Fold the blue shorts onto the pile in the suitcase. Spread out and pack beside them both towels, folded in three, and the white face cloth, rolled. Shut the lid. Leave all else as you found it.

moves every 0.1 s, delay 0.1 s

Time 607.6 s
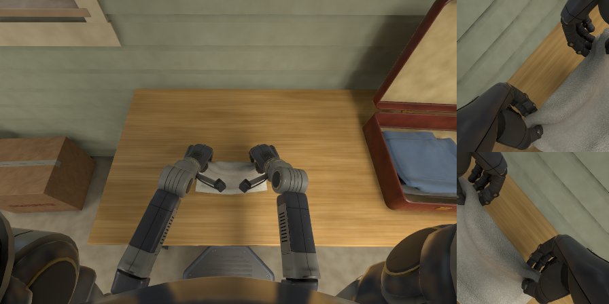C560 R526664334500598519470482594020t515529624i522564626m504564625r487564622l473567609e535625224 L483665334500598519469518407012t515467624i521439626m504440625r487444622l473442609e446628229 E501560

R501482512510500500500e498500500 L500482513510500500500t500498500i500501500m500501500r500502500
R500482514510500500500t500501500 L500481514510500500500l500501500
R500483514510500500500 L499482514510500500500l500501500
R500485513511500500500 L500485513511500500500i500502500m500502500r500501499l500501500
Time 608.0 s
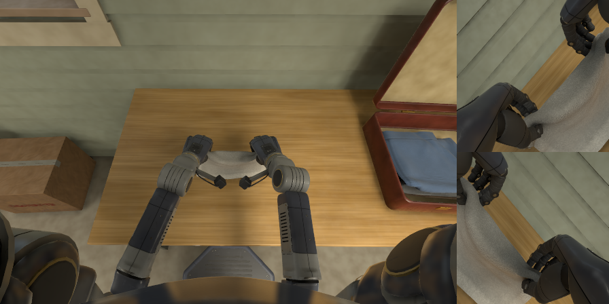C560 R526656341501594533470469590020t515530625i522564626m504564625r487564622l473567609e535625224 L483657341499594533469531410011t515466625i521439626m504440626r487445622l473443609e446628229 E501560

R501488511511500500500 L500488511511500500500l500501500
R500493506510500500500 L500493506510500500500i500502499r500501500l500501500
R500497501509500500500 L499498501509500500500t500498499i500502499r500502500l500502500
R500503495506500500500 L500503494506500500500
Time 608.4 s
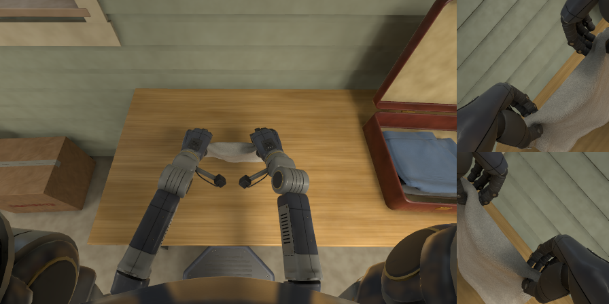C560 R526652345501588547470455584019t515530625i522564626m504564625r487564622l473567609e537625223 L483652345500588547469545416010t515466625i521441626m504442626r487446622l472445609e446628228 E501560

R500508489503500500500t499501499 L500507489503500500500
R500511485 L500511486t500498500
R501512484 L500512484
R501513482498500500500 L500513482498500500500
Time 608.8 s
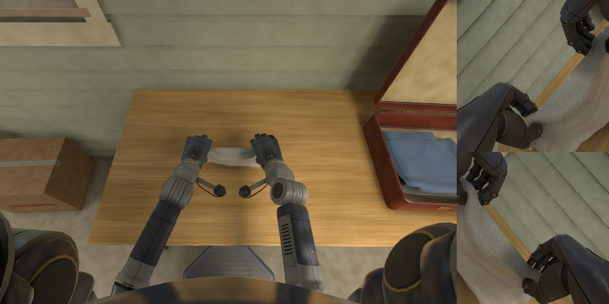C560 R526656341501586551470452582019t515530624i522564626m504564625r487564622l473567609e537623218 L483656341500586551468548418009t515465624i521441625m504442626r487448621l472446609e446626223 E501560

R500513480496500500500 L500513480496500500500
R500513479495500500500 L500514479495500500500
R500514478495500500500t501500500 L500514478495500500500
R500513478494500500500 L500513478494500500500
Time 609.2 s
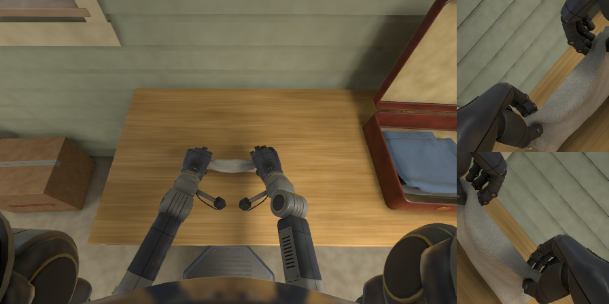C560 R526662332501589546470456585019t514530624i522564626m504564625r487564622l473567609e537620211 L483662333500589546469543416009t515465625i521441625m504442626r487448621l472446609e446624216 E501560

R500512479492500500500 L500512479492500500500
R500511481490500500500 L500512480491500500500
R500511482490500500500 L501511482490500500500
R500510482490500500500t500500501e494495496 L501510482489500500500
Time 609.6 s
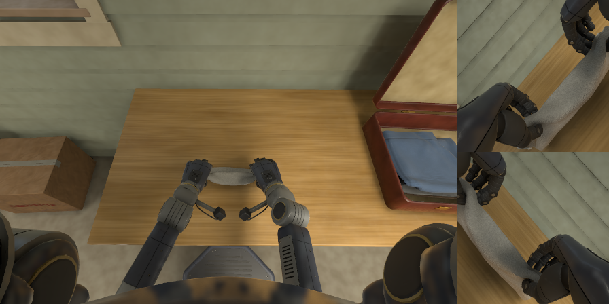C560 R526667323500594535470467589019t515530624i522564626m504564625r487564622l473567609e534617207 L483668323500594535469533411009t515465625i521441625m504442626r487448621l472446609e445621211 E501560

R501510482489500500500e499498497 L500509483489500500500
R501509484488500500500e502500500 L500509484489500500500
R500509485488500500500e500502503 L501509486488500500500
R500508487487500500500e500503505 L500508487487500500500
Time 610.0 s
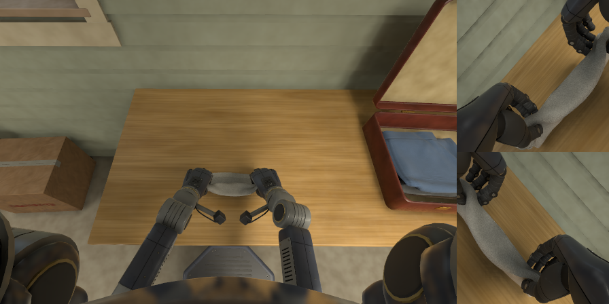C560 R526672316500598518470483594020t515529625i522564626m504564625r487564622l473567609e533616206 L483673316500598518469517407009t515465625i521441625m504442626r487448621l472446609e443621211 E501560

R500508487487500500500t500500499e500505507 L500508487487500500500
R500508488487500500500 L500508488487500500500
R500507490487500500500 L500507490487500500500
R500506493487500500500 L500505493487500500500
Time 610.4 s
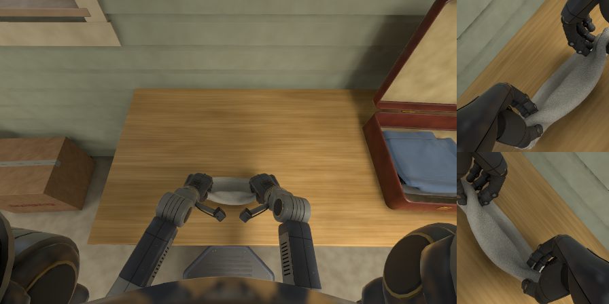C560 R526676309500600499470501595020t515529624i522564626m504564625r487564622l473567609e533618209 L483676310500600499469499405009t515465625i521441625m504442626r487448621l472446609e443622214 E501560

R500505496487500500500 L501505496486500500500
R500504499487500500500 L501504498486500500500
R500503500487500500500 L500503500487500500500
R501503500487500500500 L500503501488500500500
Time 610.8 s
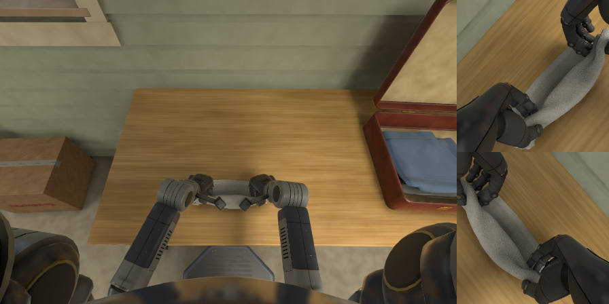C560 R526678307500597477470522593020t515529624i522564626m504564625r487564622l473567609e537624219 L483678307500597476469477408009t515465625i521441625m504442626r487448621l472446609e445627224 E501560

R501502501488500500500 L500502501488500500500
R500502501488500500500 L500502501488500500500
R499502501488500501500 L500502501488500500500
R500502501488500501500 L500502501488500500500
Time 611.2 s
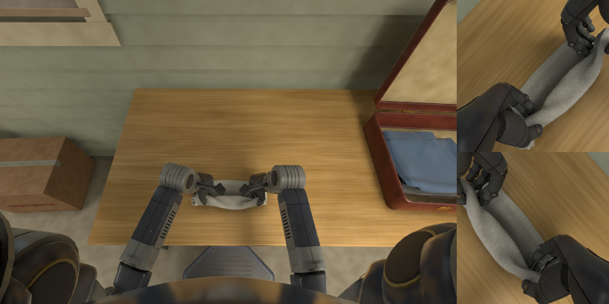C560 R526679307500591459470539587020t515529624i522564626m504564625r487564622l473567609e546629230 L483679307499591459469461414009t515465625i521441625m504442626r487448621l472446609e446629234 E501560

R500501501489500500500 L500501501489500500500
R500501500489500500500 L500501500489500500500
R500501500489500500500 L500501500489500500500
R500500501489500500500 L500500501489500500500
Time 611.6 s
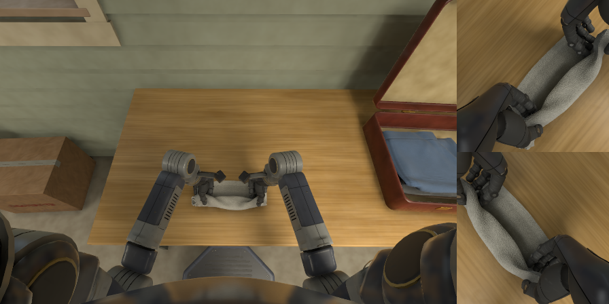C560 R526680307500584445470552580020t515529624i522564626m504564625r487564622l473567609e554630239 L482680307499584445469448421009t515465625i521441625m504442626r487448621l472446609e447630241 E501560

R500500502490500501500 L501500502490500500500
R500500502490500501500 L500501502490500500500
R500500502490500500500 L500501502490500500500
R500501503491500500500 L500500502490500499500
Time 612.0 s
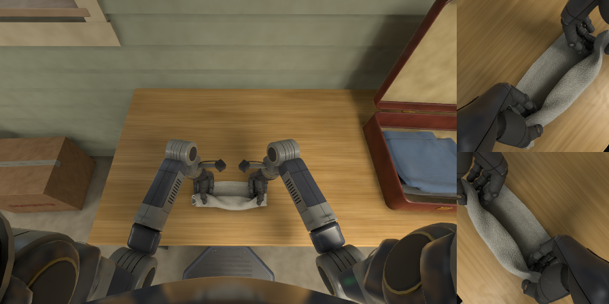C560 R526680307500573431470566569020t515529624i522564626m504564625r487564622l473567609e565629253 L482680308499573431469434431009t515465625i521441625m504442626r487448621l472446609e449630253 E501560

R500501503491501500500 L500500502491500500500
R500500502491500500500 L500501502492500500500
R500500502492500500500e508493522 L500501502492500500500
R500501502492500500500 L500500502492500500500
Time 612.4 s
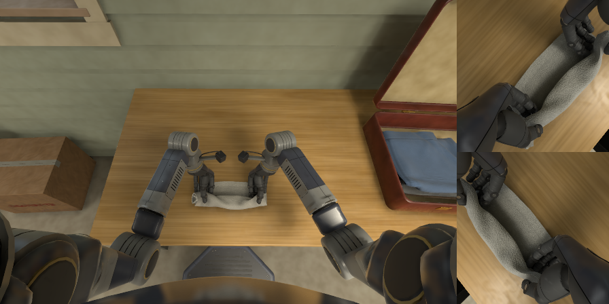C560 R526680308500564423470574561020t515529624i522564626m504564625r487564622l473567609e568628261 L482680308499564423469427439009t515465625i521441625m504442626r487448621l472446609e449630258 E501560

R500501502493500500500 L500500502493500500500
R500500502493500501500 L500501502493500500500
R500500502493500500500 L500500502493500500500
R500500502494500500500 L500500502494500500500
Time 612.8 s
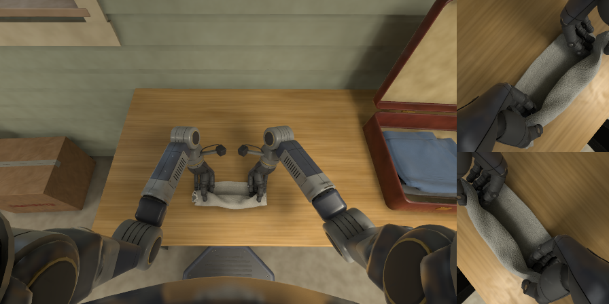C560 R526680309500553415470581551020t515529624i522564626m504564625r487564622l473567609e570624271 L483680309499553415469419449009t515465625i521441625m504442626r487448621l472446609e450628267 E501560

R500500501495501500500 L500500502495500500500
R500500500
Rr500501500
hold
